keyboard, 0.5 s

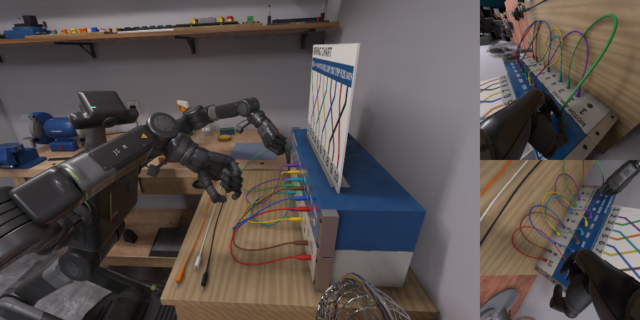R -31 317 482, 51 56 -65, 61 31 73, 12, tips 17 28 106, 17 66 108, 7 44 74, -10 41 66, -22 39 59. L 163 370 913, 82 57 9, 11 -31 94, 1, tips 18 -34 106, 18 -57 108, 6 -45 63, -10 -43 55, -22 -42 51. Base. Camera 513, -2 41 91, 100 4 0

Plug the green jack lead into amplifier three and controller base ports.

L> d2 x1 thumb 1 -3 -2 index 1 1 -1
